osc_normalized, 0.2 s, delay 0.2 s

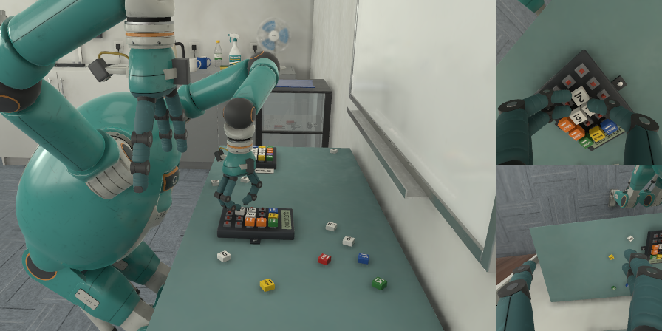R 312 -540 317, 0 0 -100, 0 100 0, 126, tips 0 -75 146, 12 74 147, -12 74 147. L 363 -117 47, 0 0 -100, 65 76 0, 20, tips 0 19 130, 12 -18 131, -12 -18 130. Base. Camera 494 -1075 512, -11 93 -35, 99 12 0

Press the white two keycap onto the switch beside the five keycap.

[0.000, 0.000, 0.000, 0.000, 0.000, 0.000, -1.00, 0.000, 0.000, 0.000, 0.000, 0.000, 0.000, 0.000, 0.000, 0.000, 0.000, 0.000, 0.000, 0.000, 0.000, 0.000, 0.85, 0.000, -0.015, 0.000, 0.000, 0.016, 0.000, 0.000, 0.016, 0.000, 0.000, 0.000, 0.000]
